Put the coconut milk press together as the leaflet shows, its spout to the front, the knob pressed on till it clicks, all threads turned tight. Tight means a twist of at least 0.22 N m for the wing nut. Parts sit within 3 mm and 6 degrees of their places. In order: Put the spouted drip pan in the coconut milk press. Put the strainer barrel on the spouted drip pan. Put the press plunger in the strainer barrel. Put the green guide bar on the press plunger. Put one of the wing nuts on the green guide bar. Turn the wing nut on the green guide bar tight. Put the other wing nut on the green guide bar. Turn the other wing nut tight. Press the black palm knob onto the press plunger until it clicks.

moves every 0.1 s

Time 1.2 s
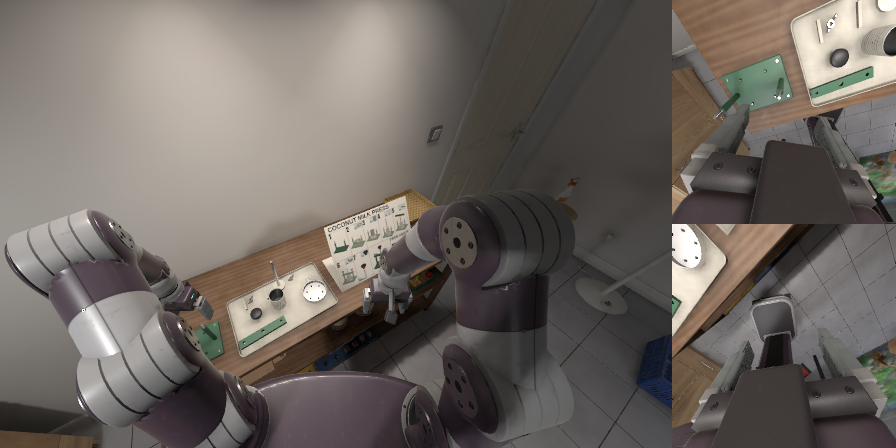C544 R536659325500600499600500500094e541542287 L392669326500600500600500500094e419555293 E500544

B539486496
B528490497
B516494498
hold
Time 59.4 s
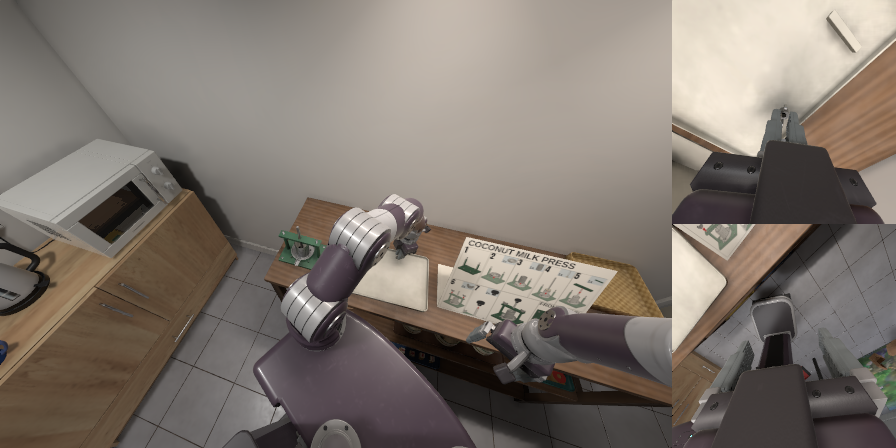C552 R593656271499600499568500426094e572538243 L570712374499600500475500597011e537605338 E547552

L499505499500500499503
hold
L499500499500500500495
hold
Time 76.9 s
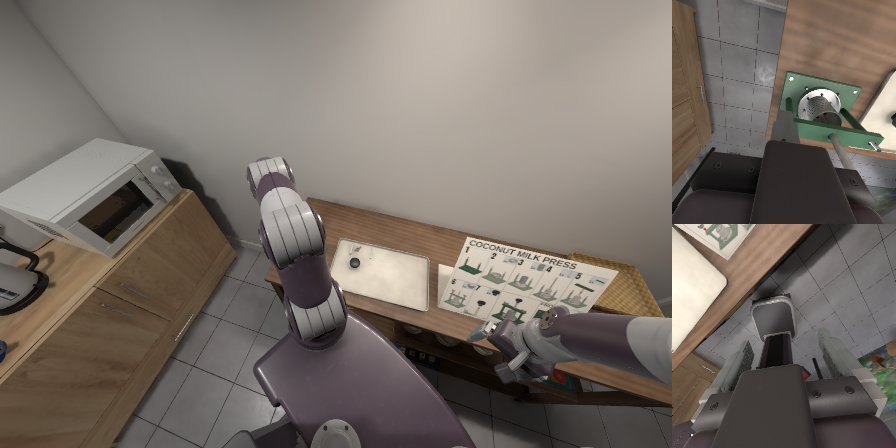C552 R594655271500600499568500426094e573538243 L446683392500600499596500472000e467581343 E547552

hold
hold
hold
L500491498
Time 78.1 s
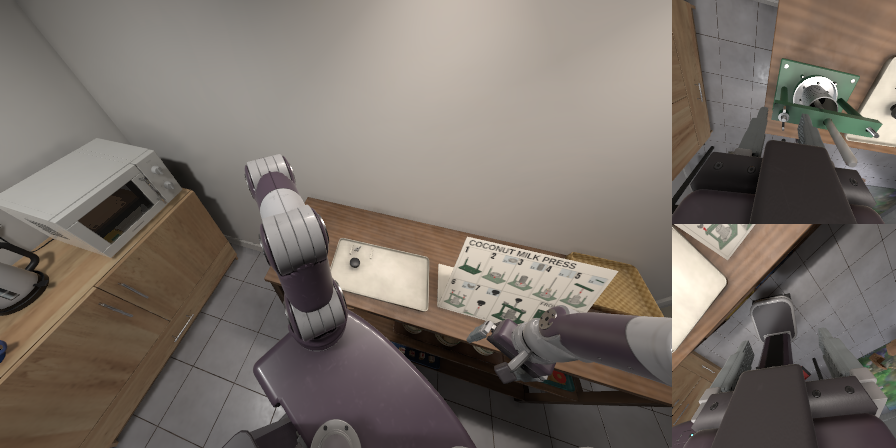C552 R594655271500600499568500426094e573538243 L448682385500600500596500472045e468576340 E547552

L501510498500500500460
L501504498500500500460
L500500499500500500464
hold
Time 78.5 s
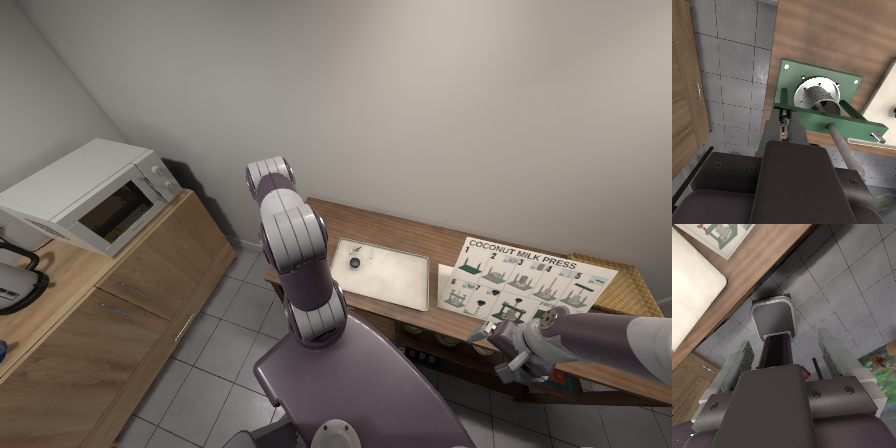C552 R594655271500600499568500426094e573538243 L448685385500600500596500472015e468578341 E547552

L501499499500503500500
L501499499500517500500
L501499499500533500500
L501499499500540500500
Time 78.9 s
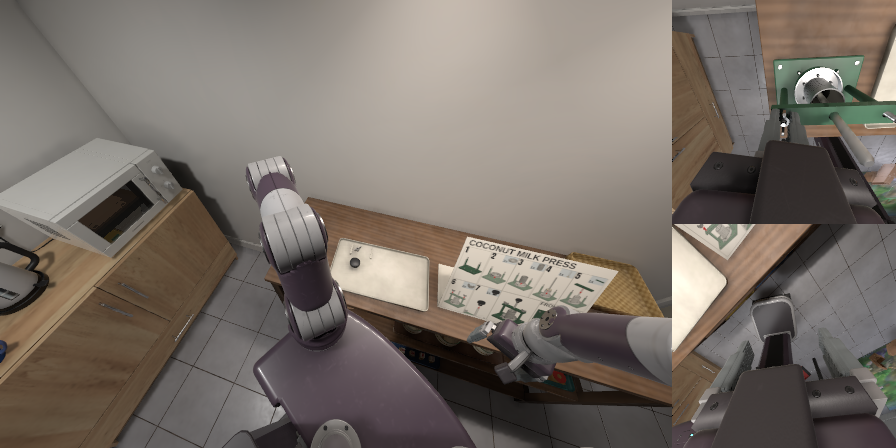C552 R594655271500600499568500426094e573538243 L448685385500600500582500443015e468578341 E547552

L501499499500541500500
L501499499500541499500
L501499498500541499500
L500499498500536500500
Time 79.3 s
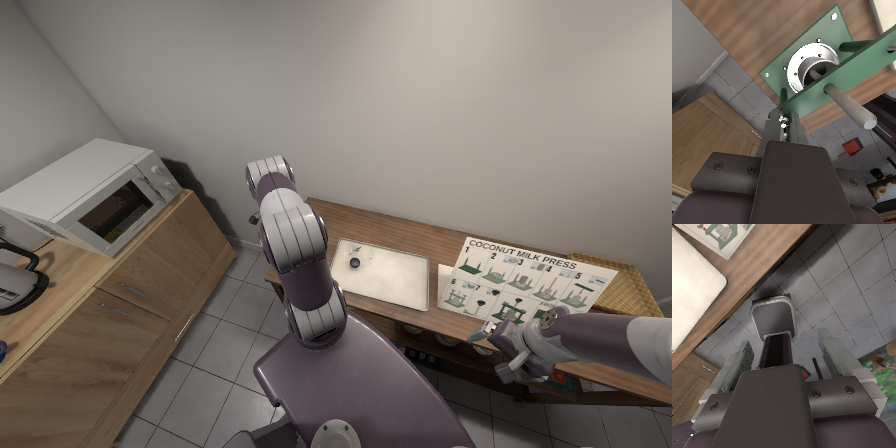C552 R594655271499600499568500426094e573538243 L448685385500600500535500406014e468578341 E547552

Re500500501 L500498498500530500500e501503497
L500498498500524500500
L500498498500519500500
L500498498500514500500
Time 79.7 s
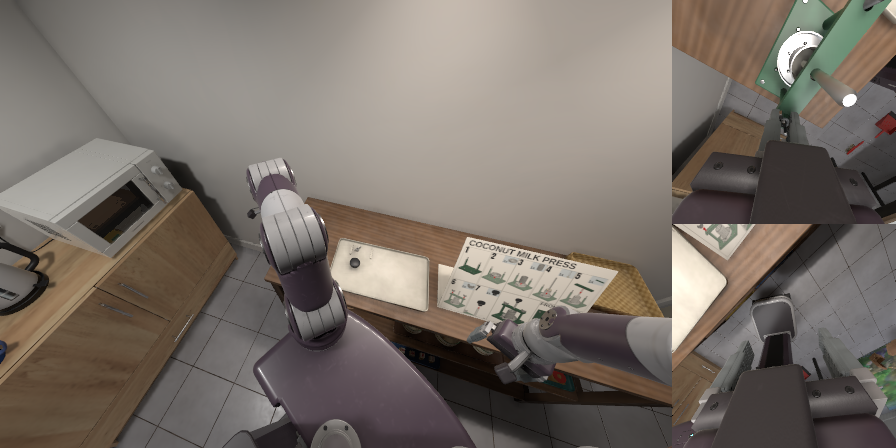C552 R594655271499600499568500426094e573538243 L448685385500600499505499400014e468579340 E547552

L500498498500510500500
L500498498500507500500
hold
hold
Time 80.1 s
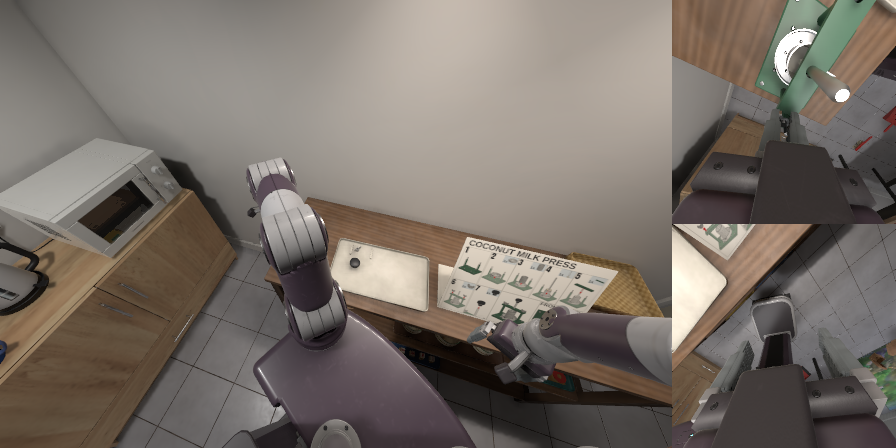C552 R594655271499600499568500426094e573538243 L448685385500600499499499400014e468579340 E547552

L500498498500502500531
hold
hold
hold
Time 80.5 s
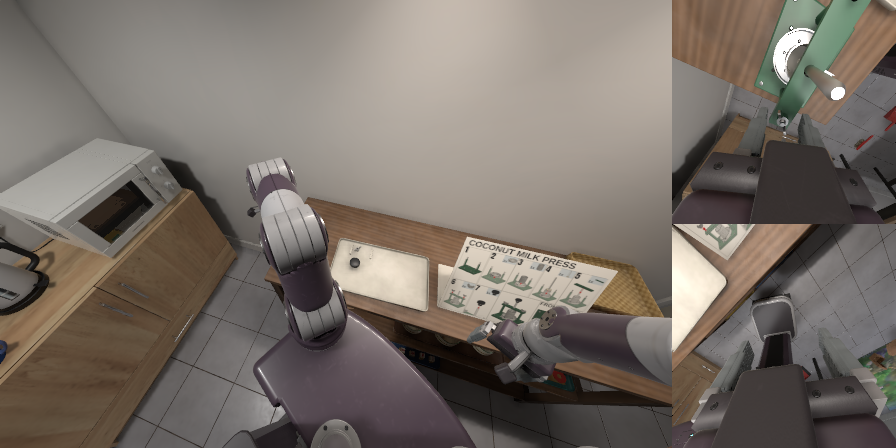C552 R594655271499600499568500426094e573538243 L448685385500600499498499400045e468579340 E547552

L500500500
hold
hold
hold
L501495498
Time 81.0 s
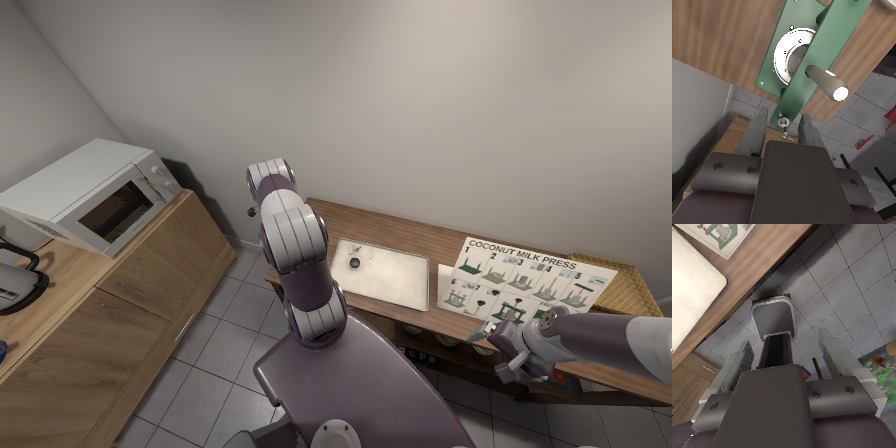C552 R594655271499600499568500426094e573538243 L448685385500600499497499400045e468579340 E547552

L501491499
L501482501
L504474503500499500500
L512471511500497500500
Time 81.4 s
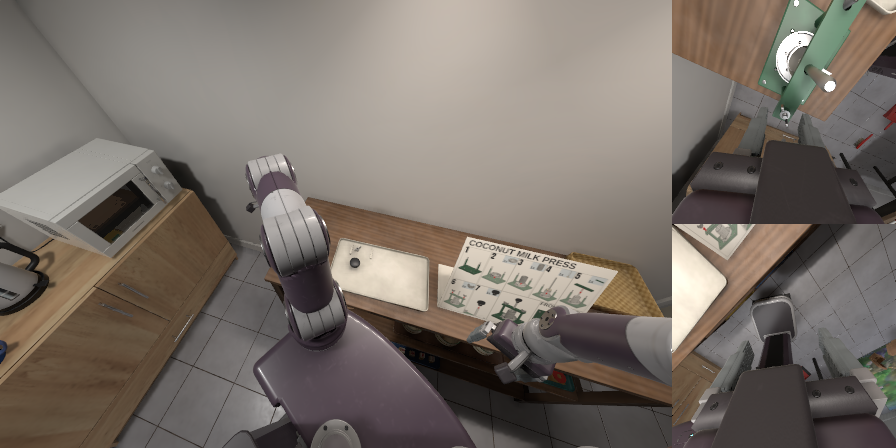C552 R594655271500600499568500426094e573538243 L449678386500600500498500400045e469574339 E547552

L522474521500494500497
L534485529500491500500
L544498531500489499496
L551509525500488499500
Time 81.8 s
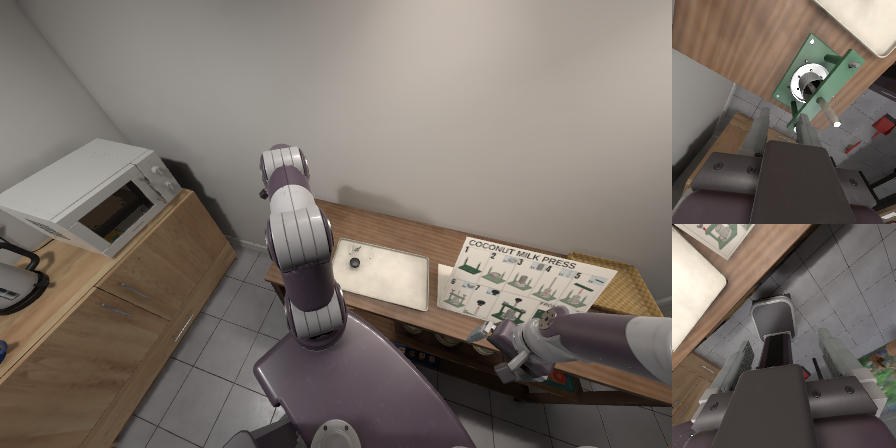C552 R594655271500600499568500426094e573538244 L462672397500600499510499401040e477574344 E547552

L554516514501488500500
L555521500501488500500
L555524489501488499496
L554527481501488499500
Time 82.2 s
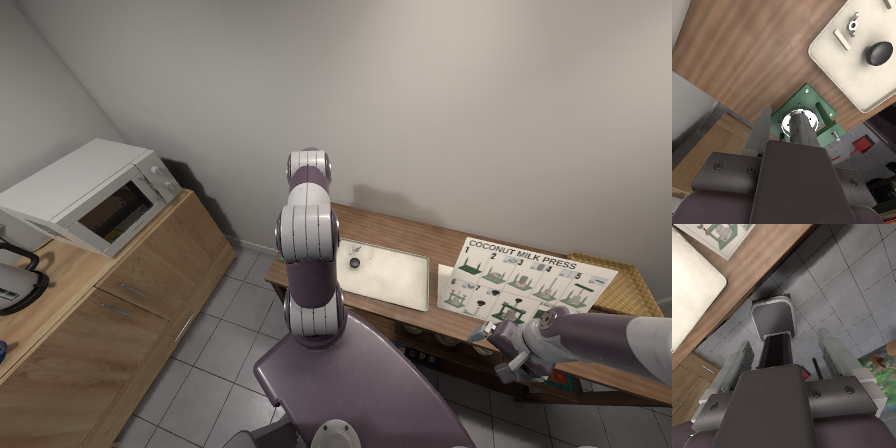C552 R594655271500600499568500426094e573538243 L486681399499600499528500404036e488578347 E547552

L552527478501489499500
L551527477501490499500
L550527477500490499497
L547526478500490499500
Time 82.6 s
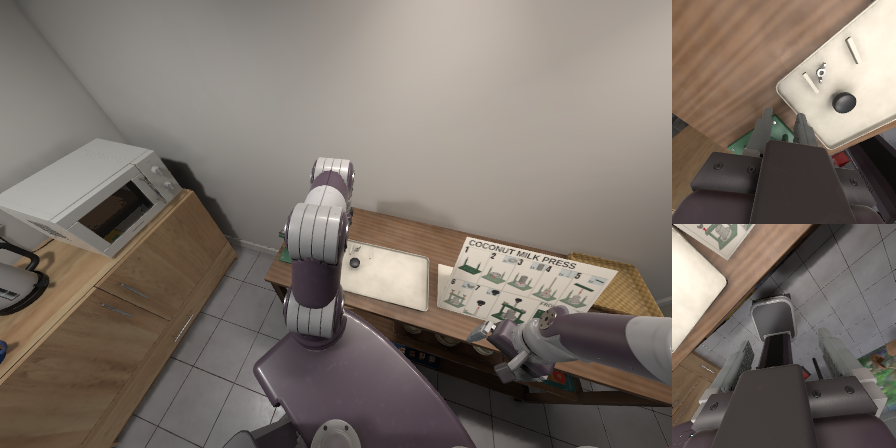C552 R593655271500600499568500426094e573538243 L508693391499600500543500410033e501583346 E547552

L542523480500491499500
L533518484500493499500
L523513488501495499500
L514508492501497499500
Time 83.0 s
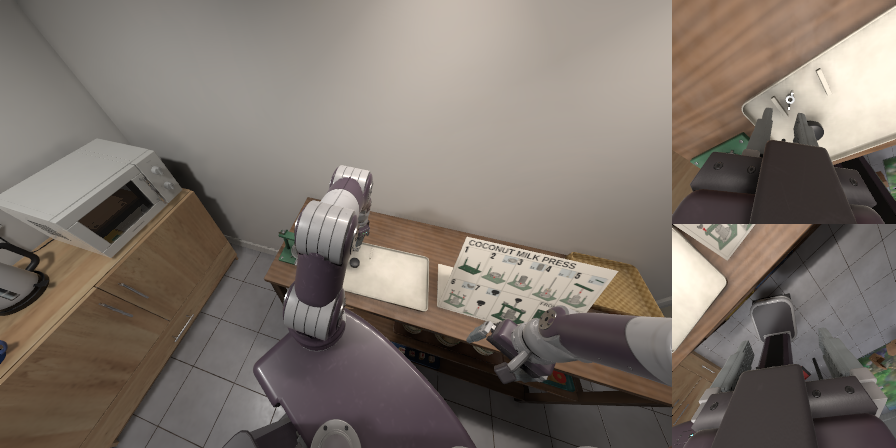C552 R593655271499600499568500426094e572538243 L522700385499600500552500415033e510588345 E547552

L507503496
L502500498500499500500
hold
L500499499
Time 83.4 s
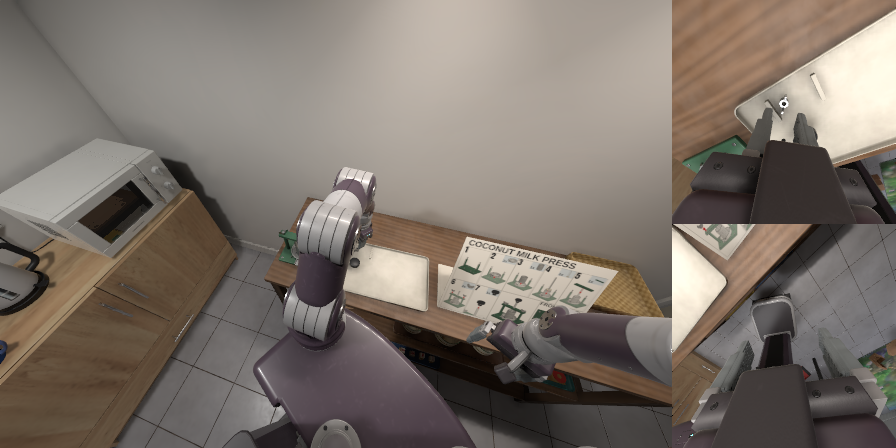C552 R593655271499600499568500426094e573538243 L525702383500600500554500416033e511588345 E547552

hold
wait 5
L500502499500500500492
L500506499500500500479
L500513500
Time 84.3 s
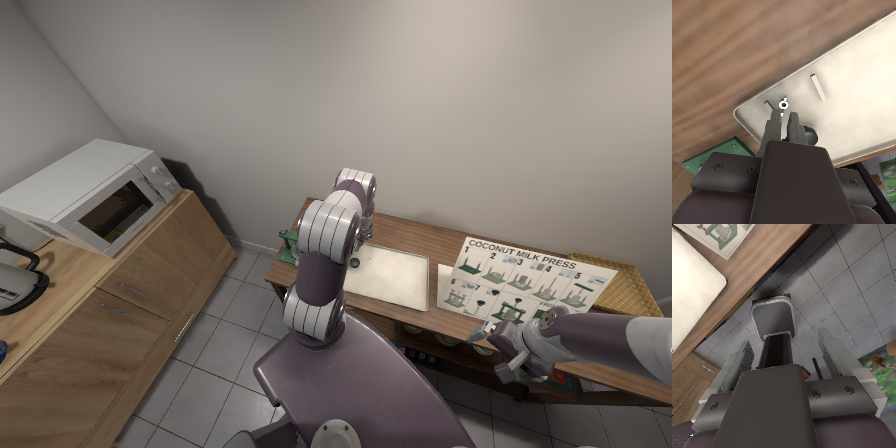C552 R593655271499600499568500426094e573538243 L525704384500600500554500416012e511590346 E547552

L499519500
L499520500
L500517499
L500511498
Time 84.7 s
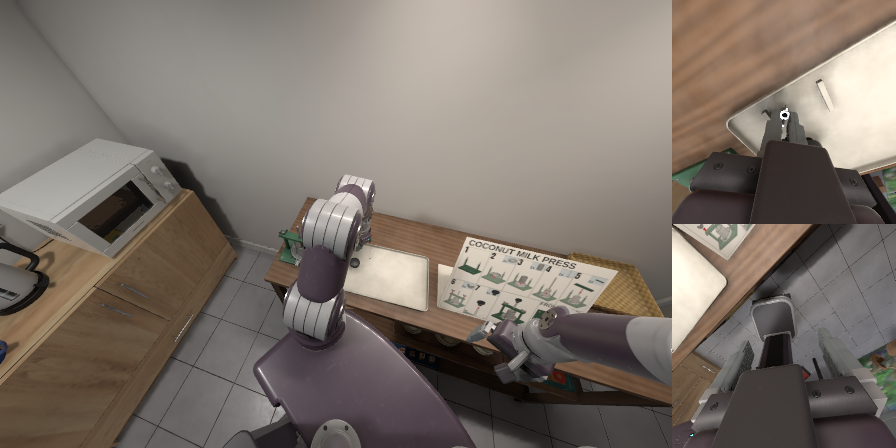C552 R593655271499600499568500426094e573538243 L525712384500600500554500416012e512597348 E547552

L500505498500500499503
L500501499
L499500499500500500495
L499499499
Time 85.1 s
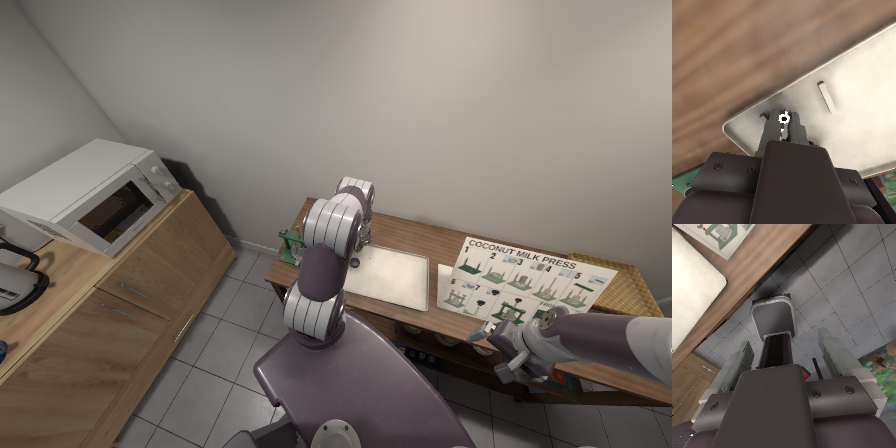C552 R593655271499600499568500426094e573538243 L525714384500600500554500416011e512598348 E547552

hold
L500499499501500500490
hold
hold
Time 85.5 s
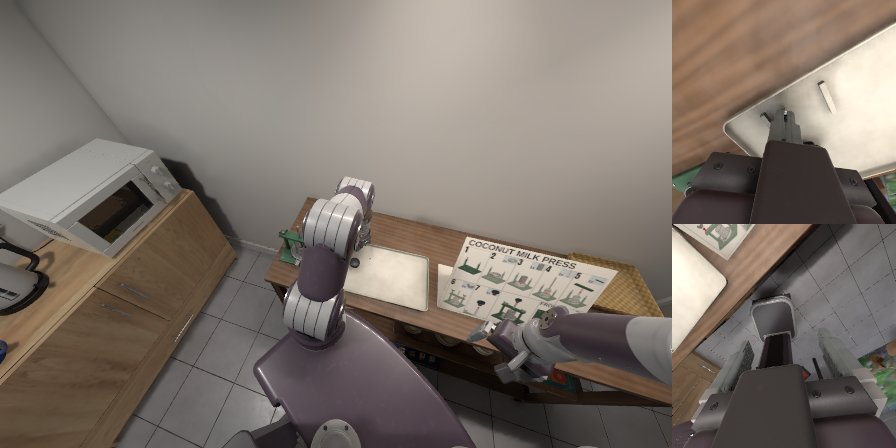C552 R593655271499600499568500426094e573538243 L525714384500600500554500416003e512598348 E547552

hold
L500496499
L500491499
L499480499500498500500
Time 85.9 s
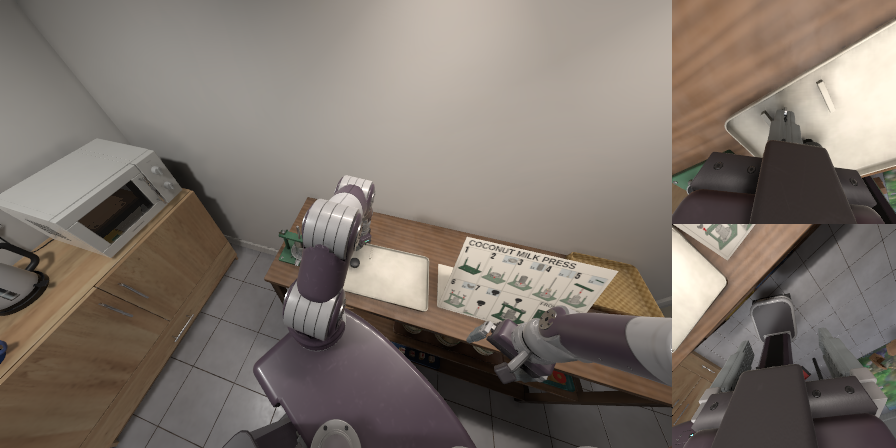C552 R593655271499600499568500426094e573538243 L525711384500600500554500416003e512597348 E547552

L498469498500496500500
L495462498500489500500
L492461497499481500500
L488467497499474500500
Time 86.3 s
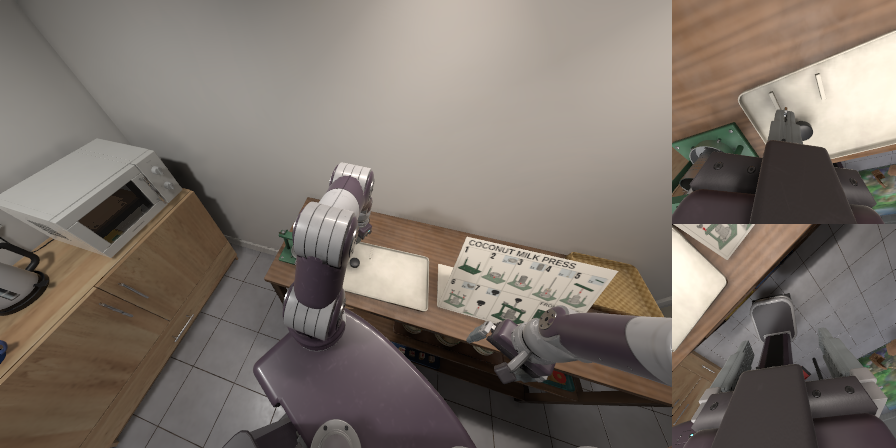C552 R593655271499600499568500426094e573538243 L522696383500600501571500429003e509584344 E547552

L485475496499470500500
L485482496499467500500
L485486496500466501500
L485488496500467501500
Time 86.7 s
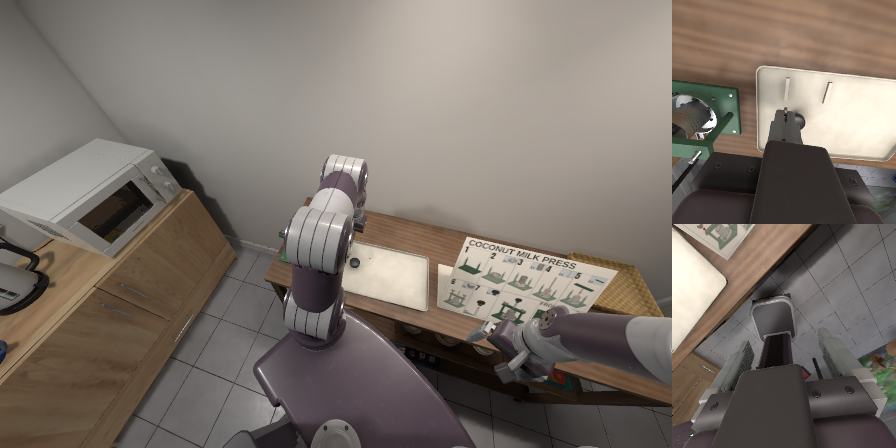C552 R593655271499600499568500426094e573538243 L516689382500600501596500471003e505577341 E547552

L484490495500467500500
L484491495500467500500
L485491496500467500500
L485491496500468500500
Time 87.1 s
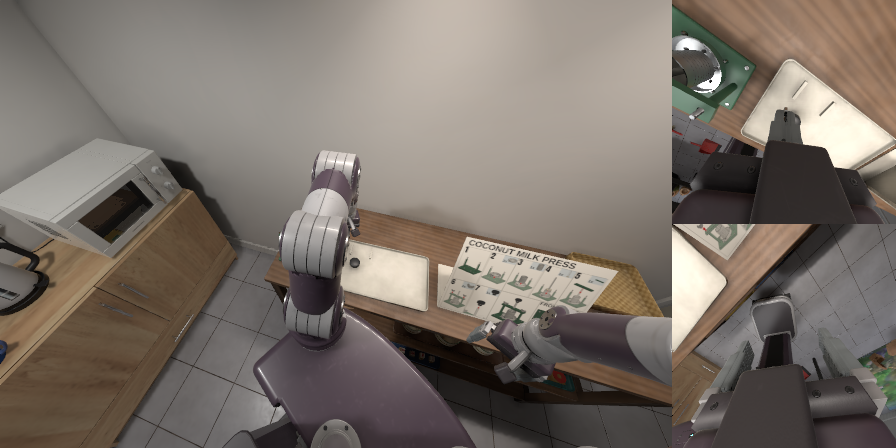C552 R593655271499600499568500426094e573538243 L510686381500600501599500515003e501573339 E547552

L485491495499467500500
L485491495500467500500
Re500500501 L485491495500467501500e492495492
L485490495500467501500
